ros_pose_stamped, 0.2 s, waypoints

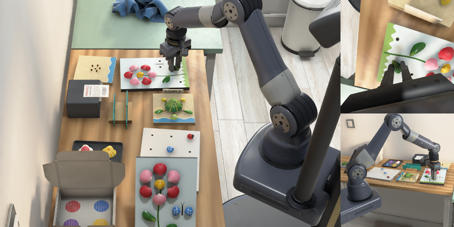R 566 -159 833, 0 -2 -100, 38 92 -1, 21. Camera -189 1253 2230, 33 -61 -72, -86 -51 4
pose: {position: {x: 0.5665, y: -0.1593, z: 0.8330}, orientation: {x: 0.195, y: 0.981, z: -0.008, w: 0.004}}
gripper: {position: 0.0211}

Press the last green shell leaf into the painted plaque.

pose: {position: {x: 0.5651, y: -0.1590, z: 0.8257}, orientation: {x: 0.194, y: 0.981, z: -0.007, w: 0.002}}
gripper: {position: 0.0111}
